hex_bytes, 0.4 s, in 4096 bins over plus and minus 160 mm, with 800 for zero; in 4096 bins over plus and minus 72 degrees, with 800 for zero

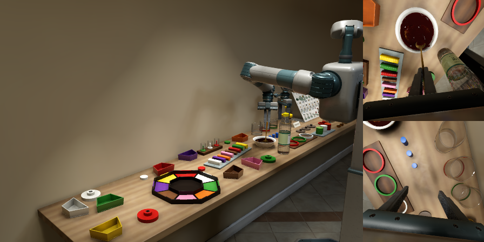R 771 640 2424, 0 100 0, -24 0 97, 94. L 557 603 2087, -7 94 -33, 98 0 -21, 6. Base. Camera 764, 0 26 97, 100 1 0

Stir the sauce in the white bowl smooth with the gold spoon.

7FB805804800800800430A4C7B374B800800800FFF800800800
